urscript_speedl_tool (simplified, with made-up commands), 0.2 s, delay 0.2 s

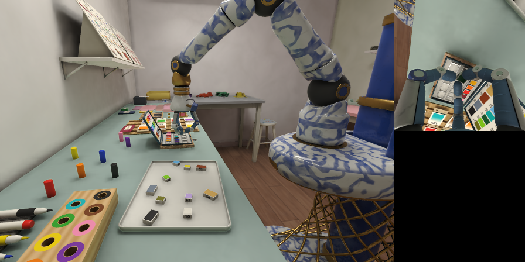R -57 219 707, 0 100 0, -100 0 -5, 15, tips 0 -15 131, 15 7 133, -15 5 132. Base. Camera 277, 0 29 96, 100 0 0

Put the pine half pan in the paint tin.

speedl(in_tool([-0.137, 0.027, 0.041, 0.01, 0.04, -0.13]), a=5)
rq_move(254)
set_thumb([0.000, 0.000, 0.000])
set_index([0.000, 0.000, 0.000])
set_middle([0.000, 0.000, 0.000])
set_base([0.000, 0.000, 0.00])
